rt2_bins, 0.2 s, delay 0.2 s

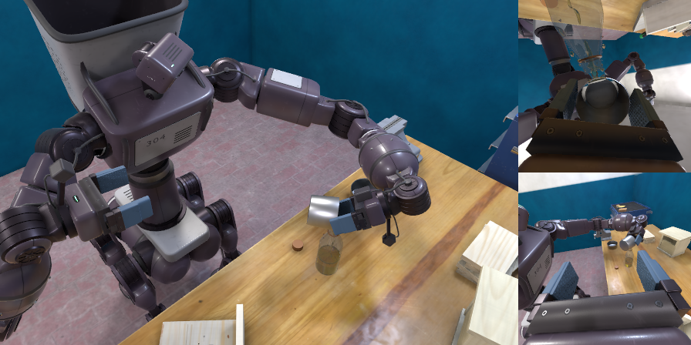R 510 -224 419, 9 99 -8, 99 -8 6, 94. L 691 159 208, -60 -68 -43, 54 -74 41, 79. Camera 1006 -371 895, -55 49 -68, 67 74 0

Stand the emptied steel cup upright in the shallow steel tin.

0 128 128 128 128 128 128 0 128 129 128 119 140 128 81
